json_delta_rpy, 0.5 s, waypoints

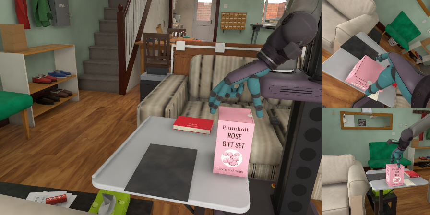R 248 509 471, 1 0 -100, 100 1 1, 96, tips 15 -12 123, 24 106 124, 6 106 125, -10 40 66, -22 39 59. Camera 299 1162 698, 21 -92 -34, -97 -23 2

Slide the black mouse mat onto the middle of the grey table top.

{"arm": {"position": {"x": 1.3, "y": 0.6, "z": 31.8}, "rotation": {"roll": -0.1, "pitch": 0.0, "yaw": 2.0}, "index": {"index_x": -0.1, "index_y": 0.1, "index_z": 0.0}, "middle": {"middle_x": -0.1, "middle_y": 1.0, "middle_z": -0.1}, "little": {"little_x": 0.4, "little_y": 0.4, "little_z": -0.2}}}
